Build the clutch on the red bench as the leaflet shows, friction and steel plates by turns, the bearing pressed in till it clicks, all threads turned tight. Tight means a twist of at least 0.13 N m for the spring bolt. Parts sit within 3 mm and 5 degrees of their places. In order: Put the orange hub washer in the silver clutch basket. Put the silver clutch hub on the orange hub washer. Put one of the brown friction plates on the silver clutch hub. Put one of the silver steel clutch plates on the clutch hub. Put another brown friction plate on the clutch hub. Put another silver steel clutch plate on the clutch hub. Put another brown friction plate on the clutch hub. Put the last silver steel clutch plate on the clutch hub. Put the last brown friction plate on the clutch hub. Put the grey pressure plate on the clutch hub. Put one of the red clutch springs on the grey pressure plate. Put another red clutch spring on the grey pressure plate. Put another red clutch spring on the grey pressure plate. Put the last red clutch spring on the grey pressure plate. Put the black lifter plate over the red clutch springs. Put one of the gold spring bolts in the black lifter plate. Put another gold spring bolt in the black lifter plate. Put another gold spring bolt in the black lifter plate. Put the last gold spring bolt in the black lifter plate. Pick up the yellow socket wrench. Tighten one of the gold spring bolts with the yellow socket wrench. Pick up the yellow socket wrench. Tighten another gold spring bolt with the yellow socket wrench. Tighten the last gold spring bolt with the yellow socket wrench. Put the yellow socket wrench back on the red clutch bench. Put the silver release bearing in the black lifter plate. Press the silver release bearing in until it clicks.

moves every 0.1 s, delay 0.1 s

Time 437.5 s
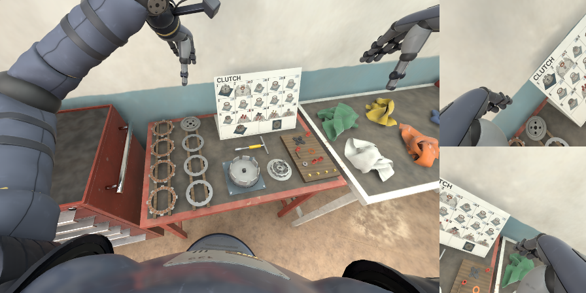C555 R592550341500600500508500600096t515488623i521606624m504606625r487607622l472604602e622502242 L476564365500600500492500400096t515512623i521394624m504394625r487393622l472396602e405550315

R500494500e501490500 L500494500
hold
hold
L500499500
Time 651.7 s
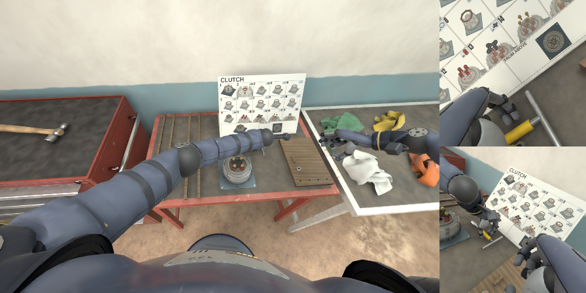C555 R599625334464593495452486586017t517525606i517570608m506543574r490541566l479539560e638552245 L542665368500600500508500400032t515477624i524429625m506430625r490460566l479461560e476594305

hold
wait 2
Lt500495500i500504500m500504500
hold
Lt500495500i500505500m500505500
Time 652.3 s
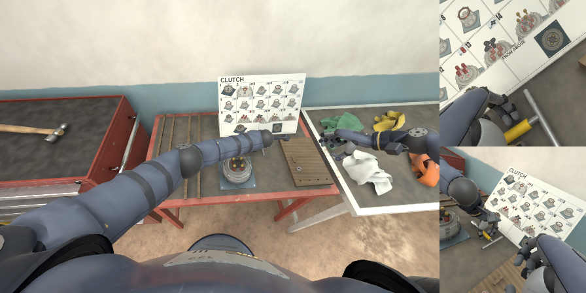C555 R599625334464593495452486586017t517525606i517570608m506543574r490541566l479539560e638552245 L542665368500600500508500400028t515475624i524431625m506432625r490460566l479461560e476594305

Lt500495500i500505500m500505500
Li500505500m500505500
Lt500496500i500505500m500505500
Lt500496500i500505500m500505500
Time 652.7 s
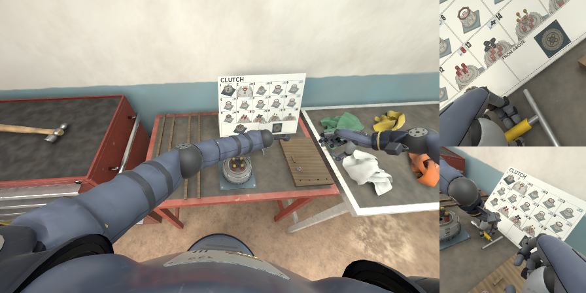C555 R599625334464593495452486586017t517525606i517570608m506543574r490541566l479539560e638552245 L542665368500600500508500400017t515469624i524438625m506438625r490460566l479461560e476594305

Lt500495500i500505500m500505500
Lt500499500i500501500m500501500
Lt501491497i499503498m500503498r500500498l500500498
Lt502484494i498507497m500507496r500500497
Lt502480492i498509496m499509495r500500497l501500497
